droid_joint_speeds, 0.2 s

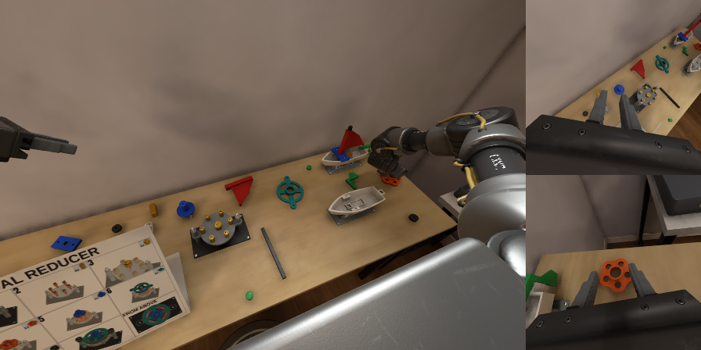R joints 78 58 -123 68 -52 -40 7, 483 -747 77, 13 -75 -65, -99 -17 0, 53. L joints 95 52 -69 103 -74 6 -84, 598 251 415, 41 -49 -77, -77 -64 0, 23. Torso joints 817. Base. Camera 124 -28 711, 62 -23 -75, -35 -94 0

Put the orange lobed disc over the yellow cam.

[-0.06, -0.03, 0.00, -0.07, 0.06, 0.03, -0.01, 0.52, 0.00, -0.01, 0.00, 0.00, 0.00, 0.00, 0.00, 0.79, -0.001, 0.000, 0.000, 0.00]
